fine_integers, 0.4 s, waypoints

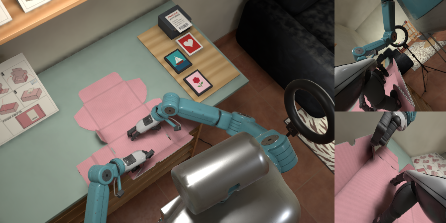R 477 -39 834, 7 1 -100, 27 96 3, 96, tips 15 -13 121, 21 105 125, 4 107 125. L 365 41 877, 1 -36 -93, -2 93 -36, 27, tips 16 -18 106, 16 -77 107, 6 -43 74. Base. Camera 10 235 2191, 33 -27 -90, -60 -80 3
47710,-3885,83438,4204,30463,272,9600,1522,-1298,12142,2133,10455,12463,432,10685,12475,36500,4149,87717,-310,30863,-5739,2729,1577,-1773,10626,1611,-7662,10723,606,-4341,7411,0,0,0

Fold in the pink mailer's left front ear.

47456,-4086,82134,4025,30598,165,8819,1157,-663,12240,2123,10560,12426,694,9941,12715,39824,7296,92533,-3195,31549,-4169,3098,1640,-1471,10727,1611,-7862,10823,582,-4336,7322,-6,-34,2
